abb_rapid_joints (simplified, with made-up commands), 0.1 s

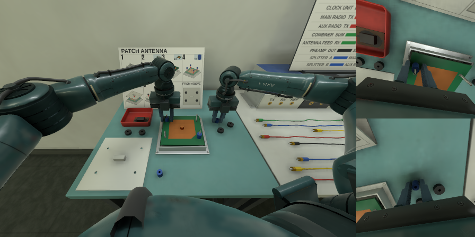R joints 97 62 -101 103 -88 85 -124, 453 -315 815, 0 0 -100, -27 -96 0, 23. L joints 94 -4 -91 64 94 -90 52, 490 -84 850, 0 0 -100, -27 -96 0, 30. Torso joints 260. Base. Head -16 42. Camera 110 -23 1194, 71 -21 -67, -28 -96 0
T_ROB_R: MoveAbsJ [96.7,62.1,-100.7,102.8,-87.9,84.6,-124.1], v10, fine, tool0;
T_ROB_R: g_MoveTo 22.7;
T_ROB_L: MoveAbsJ [93.9,-4.2,-91.3,63.5,94.1,-90.1,51.8], v10, fine, tool0;
T_ROB_L: g_MoveTo 29.5;
Set_torso [259.7];
Set_base [0.0,0.0,0.0];
Set_head [-16.2,42.0];

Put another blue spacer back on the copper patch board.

T_ROB_R: g_MoveTo 12.1;
T_ROB_L: MoveAbsJ [93.8,-4.2,-91.3,63.5,94.0,-90.1,51.7], v10, fine, tool0;
T_ROB_L: g_MoveTo 36.1;
Set_base [-0.1,0.1,0.0];
Set_head [-16.1,42.0];
